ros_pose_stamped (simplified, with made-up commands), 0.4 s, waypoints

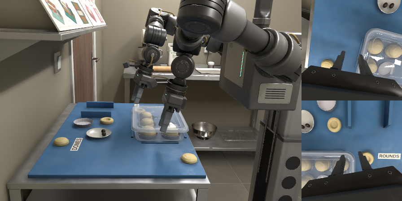R 525 -94 95, 30 7 -95, 22 -98 0, 40. L 432 212 94, 26 0 -97, 0 -100 0, 40. Base. Camera 531 1061 430, -6 -96 -28, -100 5 4
right_pose: {position: {x: 0.5250, y: -0.0939, z: 0.0945}, orientation: {x: -0.982, y: -0.109, z: -0.152, w: 0.019}}
right_gripper: {position: 0.0404}
left_pose: {position: {x: 0.4317, y: 0.2119, z: 0.0945}, orientation: {x: -0.991, y: -0.002, z: -0.131, w: 0.000}}
left_gripper: {position: 0.0404}
base: {forward: 0.0000, left: 0.0000, turn_left: 0.000}

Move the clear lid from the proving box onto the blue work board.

right_pose: {position: {x: 0.4444, y: -0.1318, z: 0.0929}, orientation: {x: -0.994, y: -0.015, z: -0.110, w: 0.000}}
left_pose: {position: {x: 0.4315, y: 0.2120, z: 0.0943}, orientation: {x: -0.991, y: -0.002, z: -0.131, w: 0.000}}
base: {forward: -0.0001, left: 0.0000, turn_left: 0.000}
